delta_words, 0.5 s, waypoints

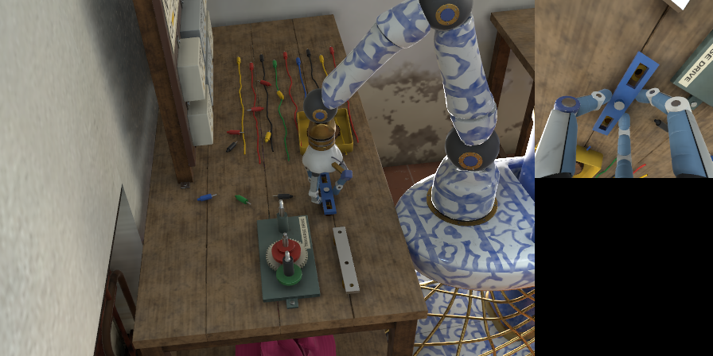R 52 1010 1059, 0 100 0, -100 0 -5, 38, tips 0 -28 146, 23 14 146, -22 14 146. Base. Camera 1037, -6 67 74, 100 8 0

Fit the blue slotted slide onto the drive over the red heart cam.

R right 0 tipaway 0 close 21t500511497i493493497m507493498 B500500500
